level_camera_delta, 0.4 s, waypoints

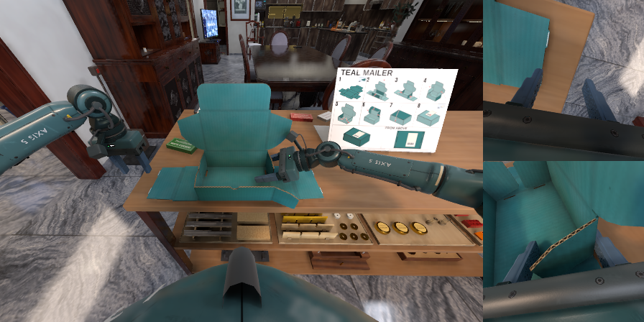R 65 386 387, -85 48 20, 21 -3 98, 75. L -321 345 350, 4 100 1, -100 4 -1, 59. Base. Head 0 42. Camera 1224, 0 67 75, 100 0 0

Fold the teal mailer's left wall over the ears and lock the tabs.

R501514498501499496499 L484517500500501505500 B500500500
